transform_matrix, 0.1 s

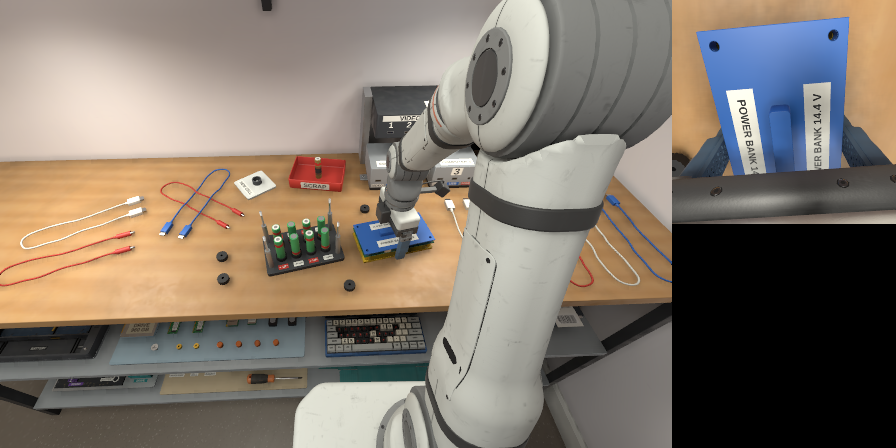R 469 9 13, 1 0 -100, -97 -24 0, 90. Base. Camera 3 149 582, 67 -1 -74, -1 -100 0
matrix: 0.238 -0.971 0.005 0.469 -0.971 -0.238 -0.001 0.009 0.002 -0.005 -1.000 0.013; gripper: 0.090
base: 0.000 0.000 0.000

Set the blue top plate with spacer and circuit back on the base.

matrix: 0.238 -0.971 0.005 0.469 -0.971 -0.238 -0.001 0.009 0.002 -0.005 -1.000 0.026; gripper: 0.082
